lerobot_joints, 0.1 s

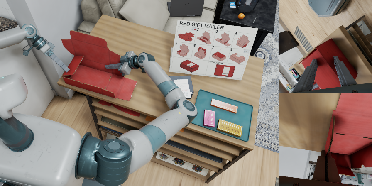R joints 55 33 -66 82 106 -49 -58, 679 -20 925, 10 83 -54, -99 11 0, 3. L joints 72 48 -87 84 125 -68 -16, 597 194 939, -21 -68 -70, 54 52 -66, 48. Torso joints 777. Base. Camera -106 -340 2003, 51 9 -85, 21 -98 3
{"right_j1.pos": 55.1, "right_j2.pos": 32.9, "right_j3.pos": -65.8, "right_j4.pos": 82.4, "right_j5.pos": 106.2, "right_j6.pos": -49.3, "right_j7.pos": -57.9, "right_grip.pos": 2, "left_j1.pos": 71.7, "left_j2.pos": 48.5, "left_j3.pos": -86.7, "left_j4.pos": 84.3, "left_j5.pos": 124.8, "left_j6.pos": -67.9, "left_j7.pos": -15.5, "left_grip.pos": 37, "t1.pos": 776.7, "forward.pos": 0.0, "left.pos": 0.0, "turn_left.pos": 0.0}

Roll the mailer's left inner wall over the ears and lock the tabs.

{"right_j1.pos": 55.0, "right_j2.pos": 32.9, "right_j3.pos": -66.2, "right_j4.pos": 83.1, "right_j5.pos": 105.2, "right_j6.pos": -48.2, "right_j7.pos": -56.4, "right_grip.pos": 0, "left_j1.pos": 80.2, "left_j2.pos": 47.7, "left_j3.pos": -95.1, "left_j4.pos": 94.1, "left_j5.pos": 110.8, "left_j6.pos": -62.0, "left_j7.pos": 12.3, "left_grip.pos": 37, "t1.pos": 775.3, "forward.pos": -0.1, "left.pos": 0.1, "turn_left.pos": 0.0}
